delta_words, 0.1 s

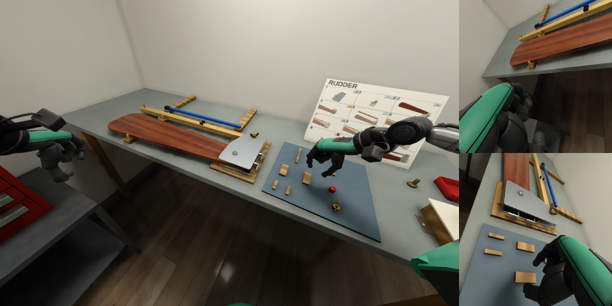R 295 344 345, 1 100 2, -60 -1 80, 19, tips 15 23 124, 15 70 125, 7 44 74, -10 40 67, -21 39 60. L -375 290 274, 1 100 0, 25 0 -97, 28, tips 16 -17 107, 16 -76 108, 6 -43 74, -10 -40 66, -22 -39 60. Base. Head -15 33. Camera 442, 2 64 77, 100 -3 0

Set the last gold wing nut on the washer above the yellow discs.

R right 27 down 4 near 44 tipnear 1 ccw 14 tipleft 1 open 1t499500500i500500500m499500500r500501500l500501499 L right 0 tipaway 0 open 1t500500500i500501500m500500500r500500500l500500500
